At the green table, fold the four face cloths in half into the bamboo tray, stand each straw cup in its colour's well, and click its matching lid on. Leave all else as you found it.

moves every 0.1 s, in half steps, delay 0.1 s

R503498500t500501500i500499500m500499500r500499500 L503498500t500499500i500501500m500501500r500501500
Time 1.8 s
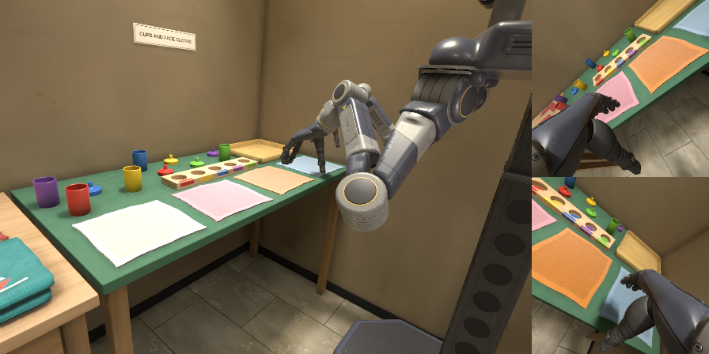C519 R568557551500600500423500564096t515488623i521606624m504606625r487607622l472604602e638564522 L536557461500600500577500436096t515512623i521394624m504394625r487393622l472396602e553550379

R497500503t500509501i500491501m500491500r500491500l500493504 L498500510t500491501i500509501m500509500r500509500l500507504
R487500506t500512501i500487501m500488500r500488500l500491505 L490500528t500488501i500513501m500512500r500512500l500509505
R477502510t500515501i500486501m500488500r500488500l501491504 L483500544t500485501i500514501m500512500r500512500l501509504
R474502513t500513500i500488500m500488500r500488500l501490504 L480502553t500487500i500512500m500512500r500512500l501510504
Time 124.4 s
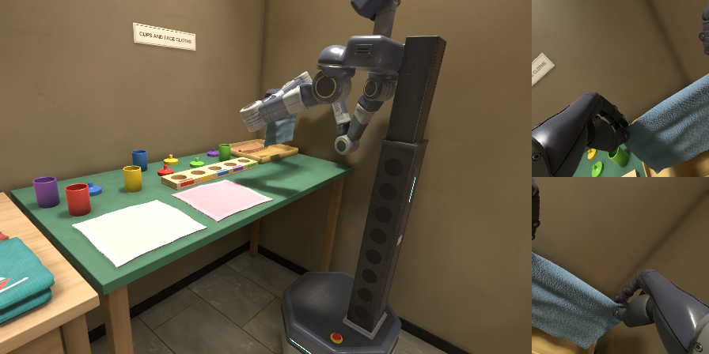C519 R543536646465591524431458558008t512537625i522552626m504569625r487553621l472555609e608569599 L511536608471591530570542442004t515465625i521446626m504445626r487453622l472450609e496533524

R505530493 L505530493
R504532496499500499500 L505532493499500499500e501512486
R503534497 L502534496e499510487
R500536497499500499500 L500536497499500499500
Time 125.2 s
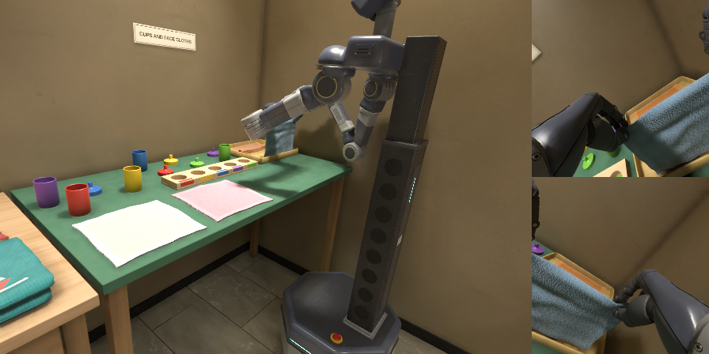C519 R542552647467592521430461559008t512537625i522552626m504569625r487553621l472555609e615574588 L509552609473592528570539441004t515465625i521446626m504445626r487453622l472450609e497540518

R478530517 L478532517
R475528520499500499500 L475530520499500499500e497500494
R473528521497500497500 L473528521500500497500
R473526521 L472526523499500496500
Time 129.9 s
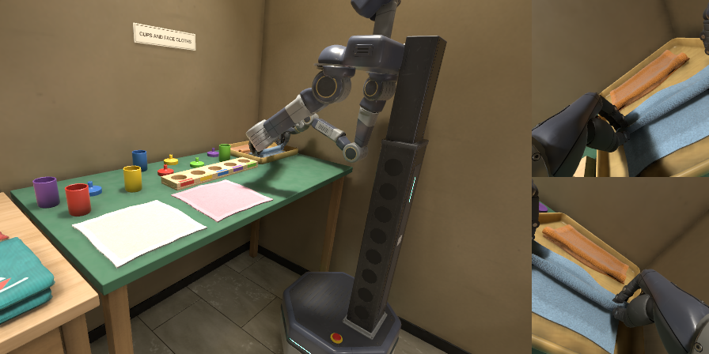C519 R529587658478597512426476562008t512537625i522551626m504569625r487553621l472555609e613573588 L497587619484597519575524438004t515465625i521446625m504445626r487453622l473451609e502547517

R491462508503500503500 L488460508501500504500e487478509
R496454504504500504500 L496456504504500504500e487478506
R501450499504500504500 L501452499504500504500
R509446492505500506500 L508446491505500506500
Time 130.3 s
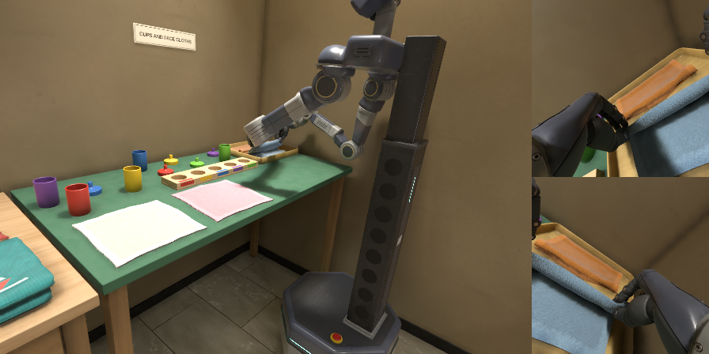C519 R527579659476596514426472562008t512537625i522551626m504569625r487553621l472555609e611572591 L495579621482596521574527438004t515465625i521446625m504445626r487453622l473451609e500543518

R515444487507500507500 L514444485507500507500
R521442481507500507500 L521442481507500507500
R524440479507500507500 L524442479507500507500e489488499
R524442479505500506500 L524442479505500509500
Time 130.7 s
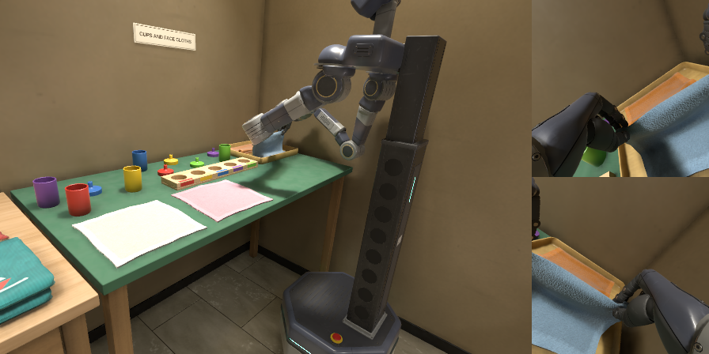C519 R530566657471594519428465560008t512537625i522551626m504569625r487553621l472555609e612573590 L498566618477594526572534440004t515465625i521446625m504445626r487453622l473451609e498542517

R522444480505500506500 L524442479504500507500
R524444481505500506500 L522444480504500504500
R524446481504500504500 L522446480504500504500
R522448480504500504500 L524450481504500504500e494482508
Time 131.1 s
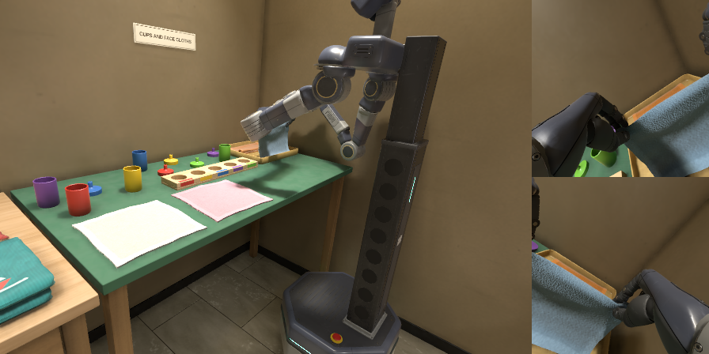C519 R535554653467592523430460559008t512537625i522551626m504569625r487553621l472555609e612573591 L503554614472592529570540441004t515465625i521446625m504445626r487453622l473451609e497539518

R521452481504500504500 L521454481504500504500e492480510
R519458483503500503500 L519458483504500504500
R518462484503500503500 L518462484503500503500
R516466485 L516466485
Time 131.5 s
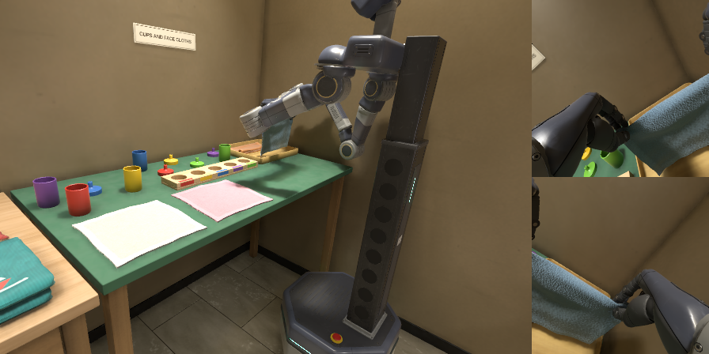C519 R539544649464590525431456558008t512537625i522551626m504569625r487553621l472555609e611572593 L507544611469590532569544443004t515465625i521446625m504445626r487453622l473451609e496536521

R513472488501498501500 L515472487500500503500
R509484492 L509484492
hold
hold
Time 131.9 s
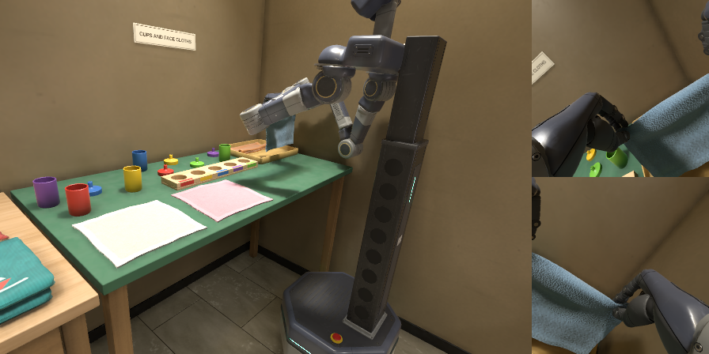C519 R542539647463589525431455557008t512537625i522551626m504569625r487553621l472555609e610571594 L509539609468589532568545443004t515465625i521446625m504445626r487453622l473451609e496535522

hold
hold
R501498499
hold
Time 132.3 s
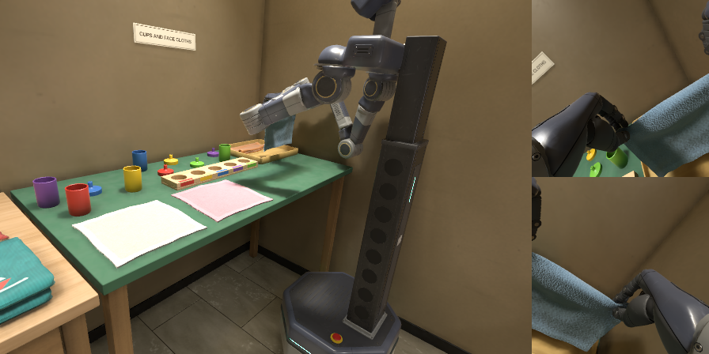C519 R542539647463589525431455557008t512537625i522551626m504569625r487553621l472555609e610571594 L509539609468589532568545443004t515465625i521446625m504445626r487453622l473451609e496535522

B494500500
B483500500
B470500500
B459500500
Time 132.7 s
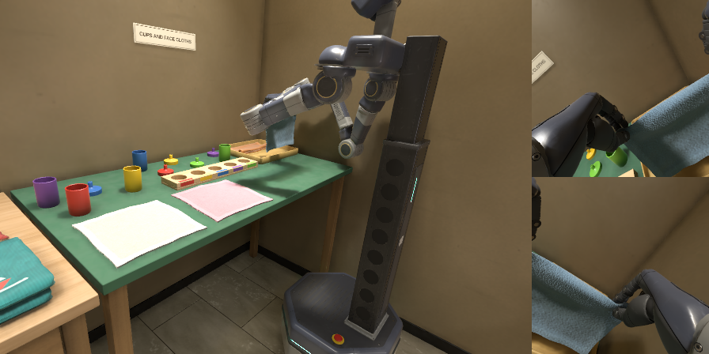C519 R543540646463590525431456557008t512537625i522551626m504569625r487553621l472555609e612571593 L511540608469590531569544442004t515465625i521446625m504445626r487453622l473451609e498535520

B449500500
B442500501
B439500501
B440500500
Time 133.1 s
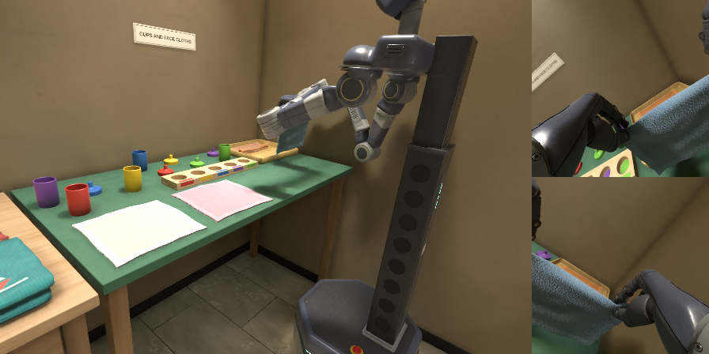C519 R563539629463589525431455557008t512537625i522551626m504569625r487553621l472555609e634571574 L531539590468589532568545443004t515465625i521446625m504445626r487453622l473451609e520535502

B443500500
B449500500
B457500500
B469500500
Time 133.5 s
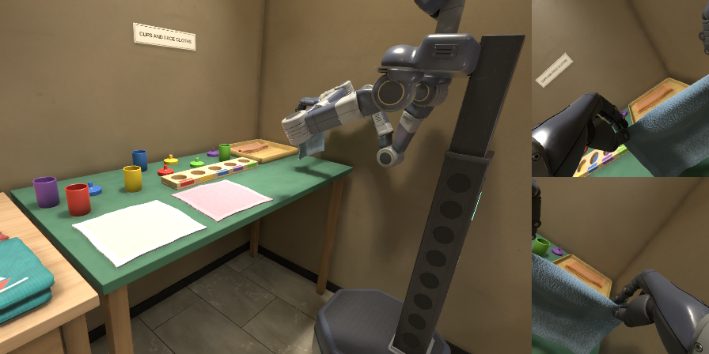C519 R580539615463589525431455557008t512537625i522551626m504569625r487553621l472555609e648571562 L548539576468589532568545443004t515465625i521446625m504445626r487453622l473451609e534535490

B482500500
B494500500
hold
hold
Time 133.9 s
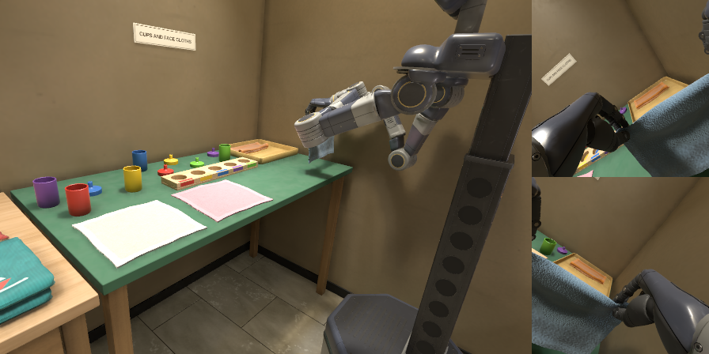C519 R587539609463589526431455557008t512537625i522551626m504569625r487553621l472555609e655571557 L555539570468589532568545443004t515465625i521446625m504445626r487453622l473451609e541535484

hold
hold
hold
hold
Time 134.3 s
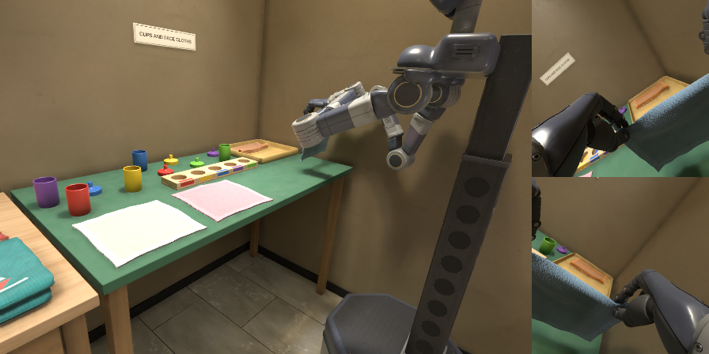C519 R587539609463589525431455557008t512537625i522551626m504569625r487553621l472555609e655571557 L554539571468589532569545443004t515465625i521446625m504445626r487453622l473451609e541535484

hold
hold
hold
hold
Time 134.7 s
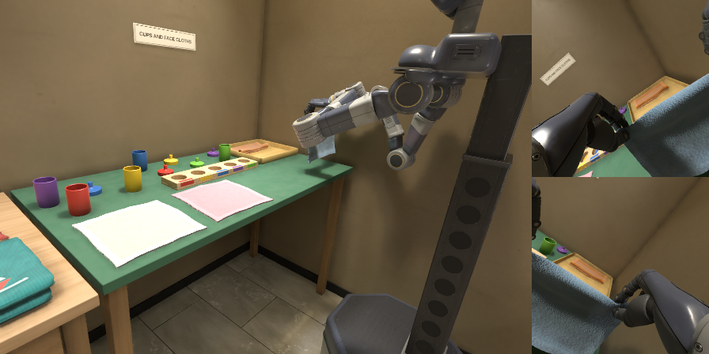C519 R587539609463589525431455557008t512537625i522551626m504569625r487553621l472555609e655571557 L554539571468589532569545443004t515465625i521446625m504445626r487453622l473451609e541535484

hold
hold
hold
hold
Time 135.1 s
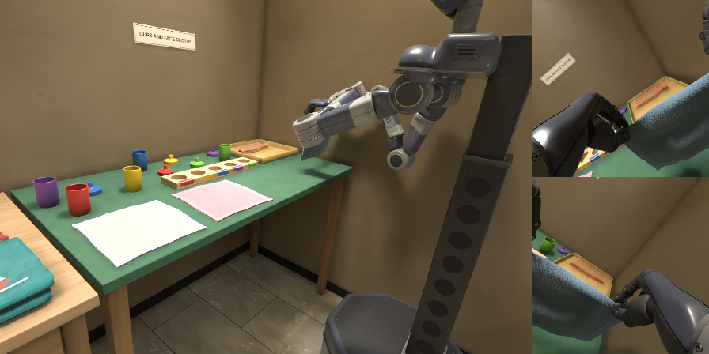C519 R587539609463589525431455557008t512537625i522551626m504569625r487553621l472555609e655571557 L554539571468589532569545443004t515465625i521446625m504445626r487453622l473451609e541535484

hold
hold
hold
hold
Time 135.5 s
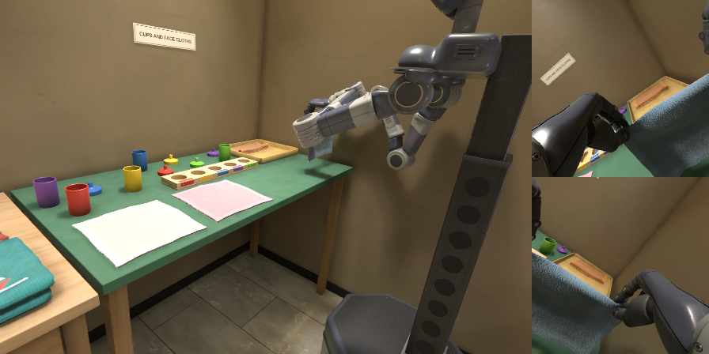C519 R587539609463589525431455557008t512537625i522551626m504569625r487553621l472555609e655571557 L554539571468589532569545443004t515465625i521446625m504445626r487453622l473451609e541535484

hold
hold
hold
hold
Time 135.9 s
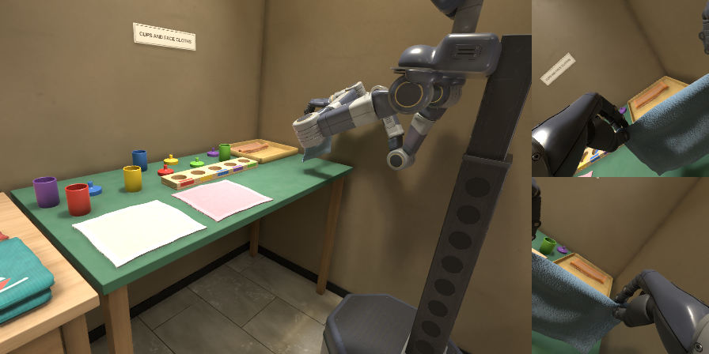C519 R587539609463589525431455557008t512537625i522551626m504569625r487553621l472555609e655571557 L554539571468589532569545443004t515465625i521446625m504445626r487453622l473451609e541535484

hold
R512500489501500501500 L512500489501500501500
R524502479503500503500 L524502479503500503500
R530504476503500503500 L530504473504500504500
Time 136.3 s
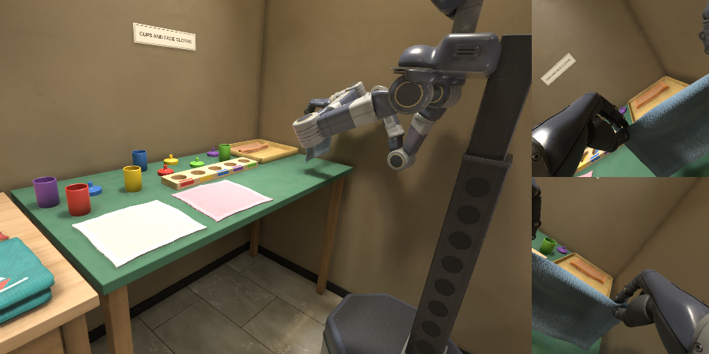C519 R588540608462589526431454557008t512537625i522551626m504569625r487553621l472555609e657572554 L556540570467589532568546443004t515465625i521446625m504445626r487453622l473451609e541536484

R530506476503500503500 L530506473
R528510475503500503500 L528510475501500501500
R528512475503500503500 L527512476503500503500e503508497
R528514478 L527516476e503508497
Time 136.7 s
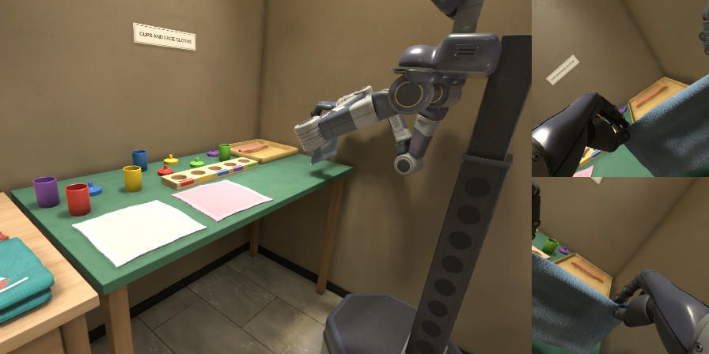C519 R594541603460587528433451556008t512537625i522551626m504569625r487553621l472555609e663575545 L562541564466587534567548444004t515465625i521446625m504445626r487453622l473451609e543538483

R527516479501500501500 L525518477501500501500
R522520480 L522520480
R518524484501500501500 L518522481
R512526489 L511526488
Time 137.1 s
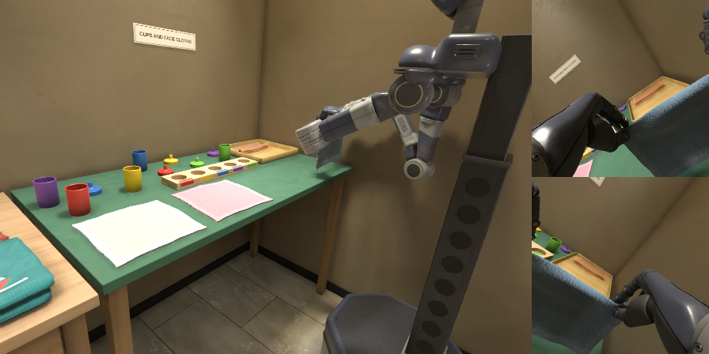C519 R599545599459587529433450555008t512537625i522551626m504569625r487553621l472555609e667576536 L567545560465587535567550444004t515465625i521446625m504445626r487453622l473451609e544540483

R507530493 L506530495
R503538497497500497500 L503538497497500497500
R500544500496500496500 L500544497496500496500e501512480
R497544503496500496500 L496544501496500496500e498510480
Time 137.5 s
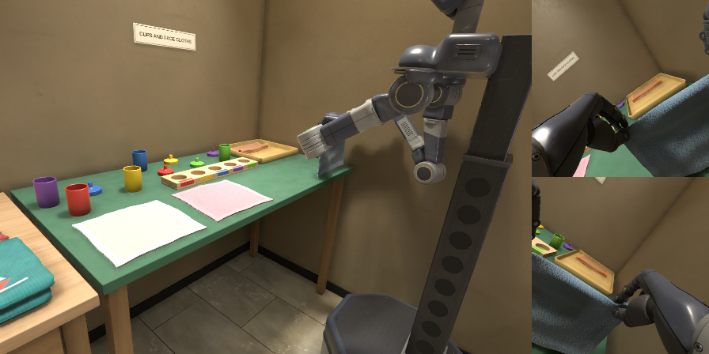C519 R601552598460587528433451556008t512537625i522551626m504569625r487553621l472555609e672575527 L568552559465587535567549444004t515465625i521446625m504445626r487453622l473451609e545544480

R493540504496500496500 L491540505496500496500e500510482
R484534512496500496500 L484536512496500496500e498508483
R478532520497500497500 L476534518497500497500e497504484
R470532527497500497500 L469532525497500497500e495502488
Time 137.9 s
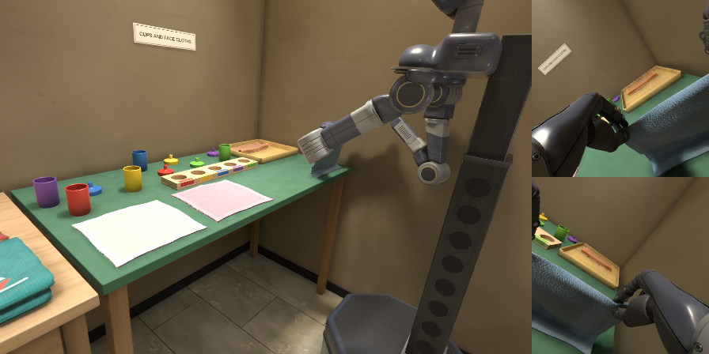C519 R599561599463589525431455557008t512537625i522551626m504569625r487553621l472555609e674575524 L566561561468589532569545443004t515465625i521446625m504445626r487453622l473451609e545546476

R464530529497500497500 L466530528496500496500e495500491
R464528529497500497500 L464528529e496498493
R467528526497500497500 L466528528497500497500e496498496
R469528525497500497500 L468528524497500497500e497498497
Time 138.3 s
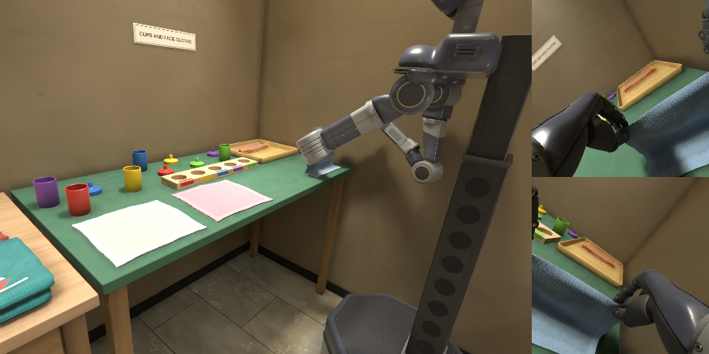C519 R590570606466591523430459558008t512537625i522551626m504569625r487553621l472555609e669576533 L558570568471591529570541441004t515465625i521446625m504445626r487453622l473451609e544546474

R469528525497500497500 L469526522499500496500e497498500
R470528524497502497500 L469526525499500496500
R472526525497502497500 L469526525497500497500
R472524525499500496500 L470524524497500497500
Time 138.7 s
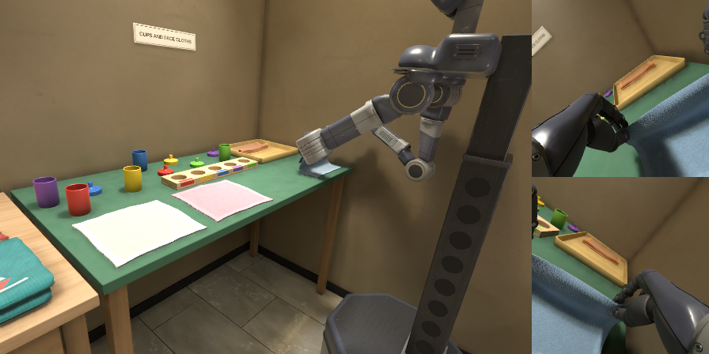C519 R584576611468592521429462560008t512537625i522551626m504569625r487553621l472555609e667576537 L552576573474592528571538441004t515465625i521446625m504445626r487453622l473451609e544546475

R472522522499500496500 L470522524497500497500
R472520522497500497500 L470518524497500497500
R473516521 L470514524e498488513
R473512521499500499500 L469512525499500499500e496486514
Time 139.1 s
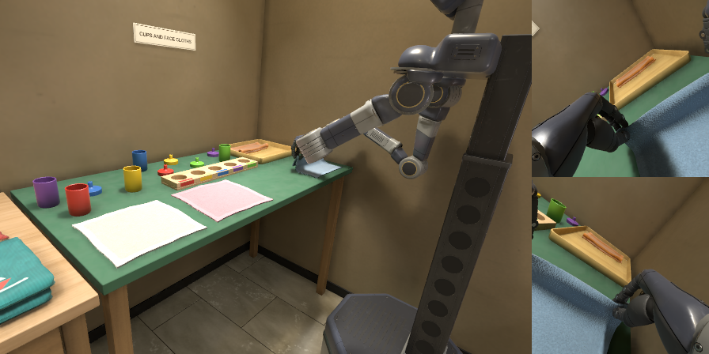C519 R577581618471594519428466560008t512537625i522551626m504569625r487553621l472555609e662575545 L544581579476594525572534440004t515465625i521447625m504446626r487453622l473451609e544544477

R473508524499500499500 L467510526e496486517
R475508523499500499500 L467506526499500499500i500502500
R476506518499500499500 L469506525
R481506514499500499500 L475506520499500499500
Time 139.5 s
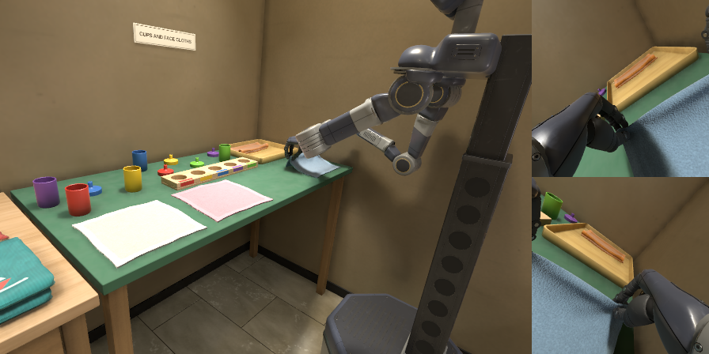C519 R571584623472594517428468561008t512537625i522551626m504569625r487553621l472555609e657573551 L537584585478595524573532440004t515465625i521447626m504446626r487453622l473451609e544542481

R488508511499500499500 L484508512499502499500t500497499i500502499
R496512504499500499500 L491512505499500496500
R499516501497500497500 L497516500499500496500
R500520500497500497500 L500520497497500497500
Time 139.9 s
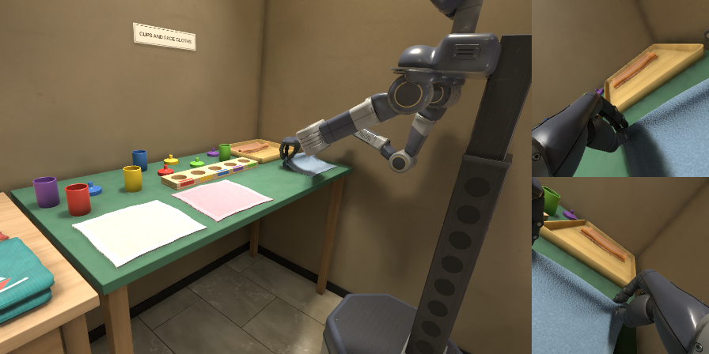C519 R568587625474595516427470561008t512537625i522551626m504569625r487553621l472555609e656572553 L534587588480595523573530439004t515466625i521447625m504446626r487453622l473451609e545542483

R501520499499500496500 L501522499497500497500
R500512497 Lm500502500
R500504497 L500502497
hold
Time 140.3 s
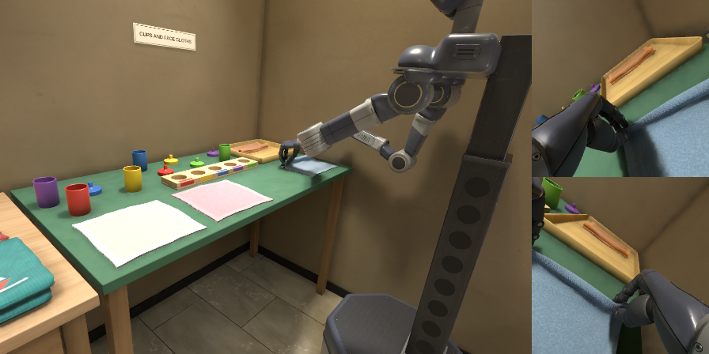C519 R568590625476596515426472562008t512537625i522551626m504569625r487553621l472555609e656572553 L534590588482596521574528438004t515466625i521447625m504446626r487453622l473451609e546542483

hold
R499498501496500496500 L497498500496500496500
R496498504492500491500 L494498503492500491500
R493496507491500490500 L491498505491500490500
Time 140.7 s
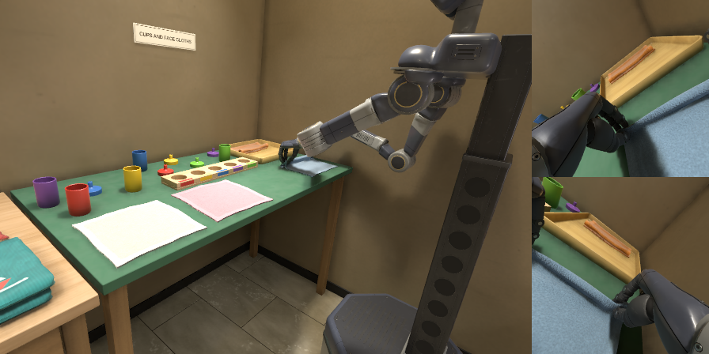C519 R567590625479597512425476562009t512537625i522551626m504569625r487553621l472555609e654571556 L533590588485597518575523438004t515466625i521447625m504446626r487453622l473451609e545541484

R493498507489500488500 L493498507489500488500
R491496508488500487500 L491498508488500487500e497474524
R490496507487500485500 L490498507487500485500
R490496507488500484500 L490496507487500485500
